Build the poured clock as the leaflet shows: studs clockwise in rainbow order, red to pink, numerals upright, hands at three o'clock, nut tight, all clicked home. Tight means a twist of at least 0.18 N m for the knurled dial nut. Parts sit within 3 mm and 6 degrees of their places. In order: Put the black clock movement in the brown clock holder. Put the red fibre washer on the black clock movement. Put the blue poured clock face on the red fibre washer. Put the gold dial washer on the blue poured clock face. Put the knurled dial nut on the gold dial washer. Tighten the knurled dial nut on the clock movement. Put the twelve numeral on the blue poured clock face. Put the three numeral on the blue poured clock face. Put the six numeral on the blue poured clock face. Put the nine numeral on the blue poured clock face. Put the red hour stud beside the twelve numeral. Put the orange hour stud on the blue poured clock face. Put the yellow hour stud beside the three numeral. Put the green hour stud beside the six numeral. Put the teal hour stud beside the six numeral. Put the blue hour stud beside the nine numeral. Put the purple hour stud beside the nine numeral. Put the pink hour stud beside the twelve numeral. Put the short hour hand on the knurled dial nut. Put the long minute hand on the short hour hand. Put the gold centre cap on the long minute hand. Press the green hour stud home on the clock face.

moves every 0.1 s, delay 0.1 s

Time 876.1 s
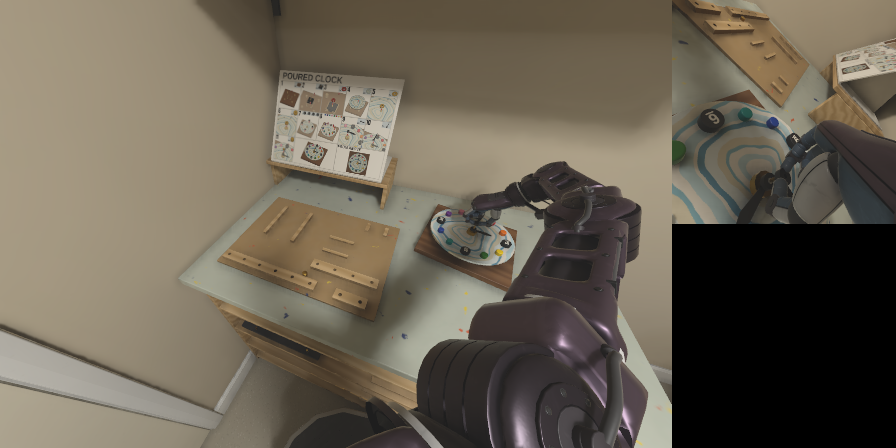C544 R601609367501600504409499541003t515528590i515549592m505538553r491536546l482535543e588552303 E466544

R498496498t500508498i502489493
Rt500507498
Ri502490493
hold
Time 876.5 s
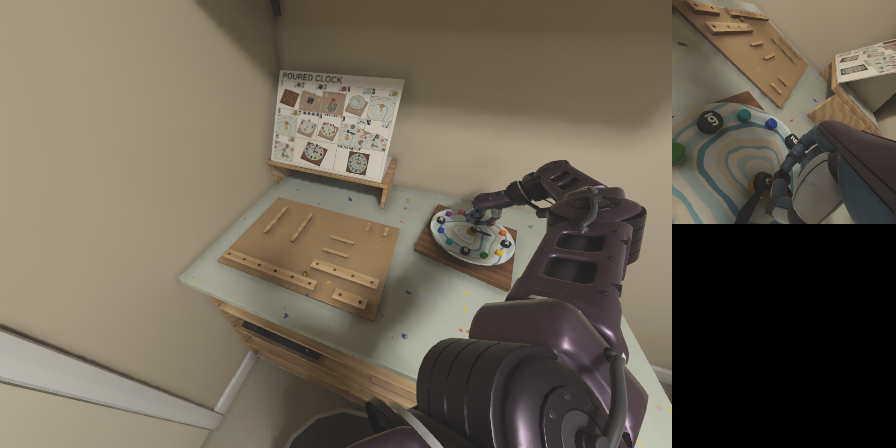C544 R601609367501600504409499541004t515527591i515549592m505538552r491536546l482535543e589552303 E466544

hold
hold
R497499497500497500500
R496499496501495500500
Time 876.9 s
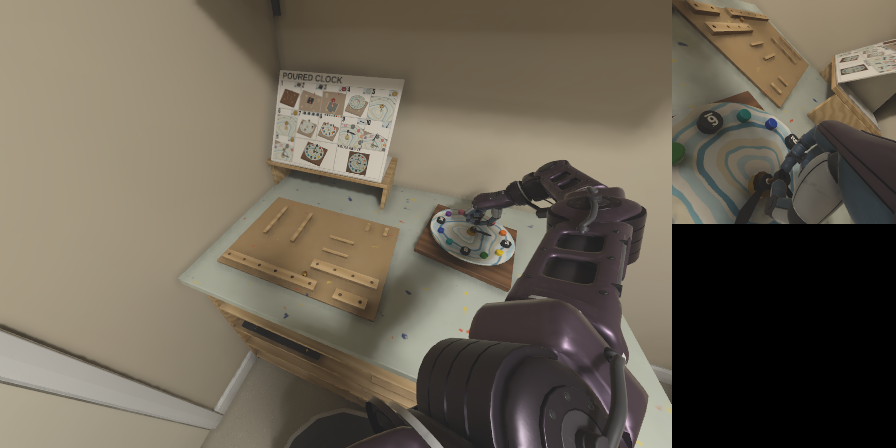C544 R601609367500600504409499540004t515527591i515549592m505538552r491536546l482535543e588552304 E466544

R495500496501495500500
R496500497501497500500
hold
R498499498
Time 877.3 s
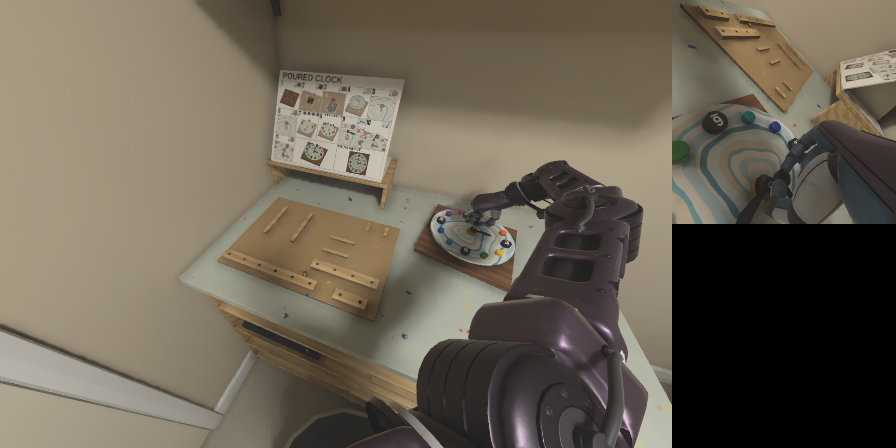C544 R600609366500600505406498535004t515527591i515549592m505538552r491536546l482535543e588552304 E466544

hold
hold
hold
R498497498
R497494498
